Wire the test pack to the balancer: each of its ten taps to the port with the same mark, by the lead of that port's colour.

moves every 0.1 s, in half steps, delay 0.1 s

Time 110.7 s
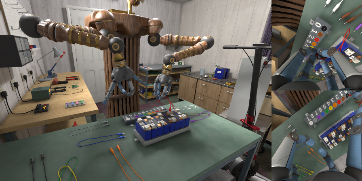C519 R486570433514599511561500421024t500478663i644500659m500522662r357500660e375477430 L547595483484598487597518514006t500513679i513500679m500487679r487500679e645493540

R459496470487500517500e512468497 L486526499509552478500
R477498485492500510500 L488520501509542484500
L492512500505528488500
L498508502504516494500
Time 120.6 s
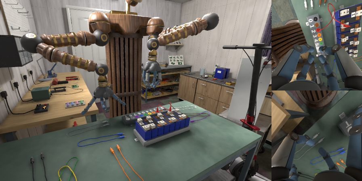C519 R449607455500600500550500413024t500478663i644500659m500522662r357500660e352499453 L529570482500600500585500447030t500525679i525500679m500475679r475500679e624462501

R500568506 L474506459505474518500
R500564504 L463508444507464522500
R502552504e512534495 L455508432511456528500e510560494
R502542504500500500500 L448508424515452531500e506570494
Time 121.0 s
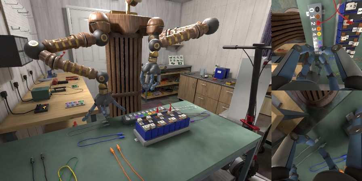C519 R449621455500600500550500413024t500478663i644500659m500522662r357500660e353509454 L523571472488599502593512465030t500525679i525500679m500475679r475500679e626470501

R500534504 L446510420520450533500e502578492
R498528506500498500500 L444510421522450533500e491580486
R495518512500494500500 L444510419523452531500
R491510516500492500500 L446510418527452529500
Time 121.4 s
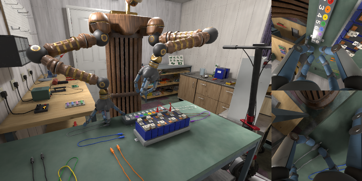C519 R448630456500600500550500414024t500478663i644500659m500522662r357500660e355514454 L510573454463593507593537504030t500525679i525500679m500475679r475500679e626485498

R489508519500492500500m501500501 L446512422529454529500e473582481
R489510519500490502500m501501502 L448512424529458529500e467580482
R491508516502492502500m501502503 L455508434527466525500e467570484
R494506510502494502500 L466506448523474519500e469554485
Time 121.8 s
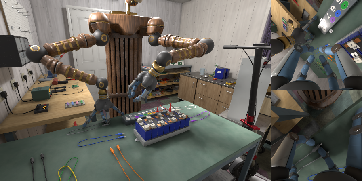C519 R446631459501600499556499417022t500478663i644500659m499520661r357500660e353514456 L498575436441580510575550544030t500525679i525500679m500475679r475500679e620503494

R500502502502496502500m501503503 L474504467517482513500e475540489
R506500496m500502501 L485502481510488510500e484526495
R506500496 L494500492504492506500
hold
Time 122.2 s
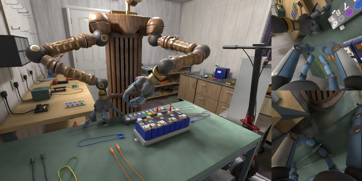C519 R446632459500600500559500419022t500478662i644500659m500520662r357500660e354513455 L492576427431571512562550561030t500525679i525500679m500475679r475500679e614511491

Rt500500501
Rm500503502
hold
Rt500502500i502500498m500499501r497500497
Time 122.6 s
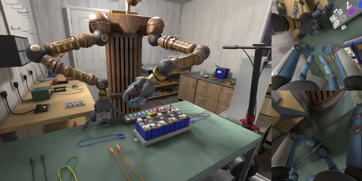C519 R446632459500600500559500419023t500479663i644500659m500521662r357500660e354513454 L491576427430571511560550562030t500525679i525500679m500475679r475500679e614512491

R502500502500494500500t500505500m500496500
R504500504500488500500
Rt500505500m500495500
Rt500504501m500496501
Rt500504501m500496501
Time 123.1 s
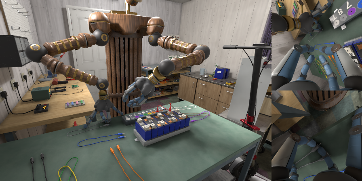C519 R446632459500600500563500422013t500484662i644500660m500517662r357500660e355512453 L491576426430571511560550562030t500525679i525500679m500475679r475500679e614512491

Rt500502501m500500501
R502500502t500504497i501500499m500494496r498500498
Rt500508494i497500502m500488491r502500501
Rt500511492i493500505m500483488r506500504
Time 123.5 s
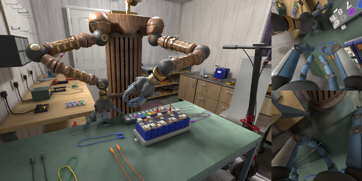C519 R446631459500600500563500422009t500487663i643500660m500515663r358500661e355512453 L491576427430571511560550562030t500525679i525500679m500475679r475500679e614512491

Ri492500506r508500506
Rt500509493i493500505r509500507
Rt500509493i494500505r508500506
Ri494500504r507500506
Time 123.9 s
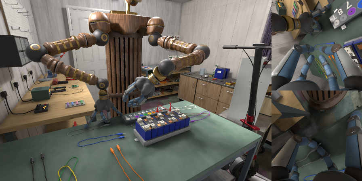C519 R447631459500600500563500422006t500488662i636500666m500514662r363500665e355512453 L491576427430571511560550562030t500525679i525500679m500475679r475500679e614512491

Ri499500501m500485489r504500503
Rt500505495i501500499m500490492r501500501
Rt500497498i505500496m500500497r496500497
Rt500491500i506500495m500507500r493500494
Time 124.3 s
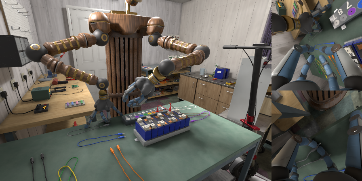C519 R447631459500600500563500422006t500488662i637500666m500514662r363500665e355512453 L491576427430571511560550562030t500525679i525500679m500475679r475500679e614512491

Rt500491501i507499494m500509501
Rt500492502i506499495m500509503r494500494
Rt500497501i506499495m500504502r493501493
Ri507500494r492501492
